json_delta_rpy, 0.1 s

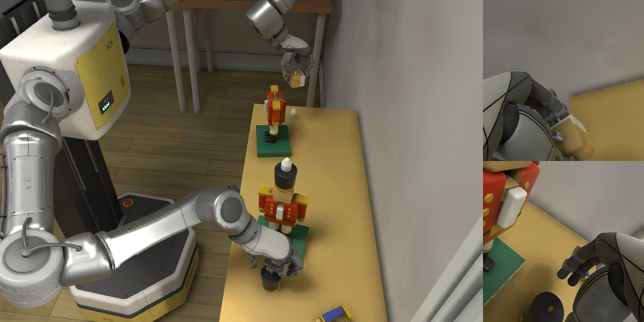R 647 -343 87, 0 1 -100, 100 2 0, 67, tips 12 9 135, 26 92 136, 7 92 136, -11 44 71. L 622 249 223, 1 1 -100, -84 -54 -1, 38, tips 14 -24 134, 26 -78 136, 7 -78 135, -11 -46 60. Base. Camera 689 -834 899, -16 70 -70, 98 21 -1

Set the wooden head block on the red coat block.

{"left": {"position": {"x": -10.1, "y": -15.8, "z": 7.4}, "rotation": {"roll": 0.1, "pitch": -0.1, "yaw": -4.0}, "grip": 0.22}}
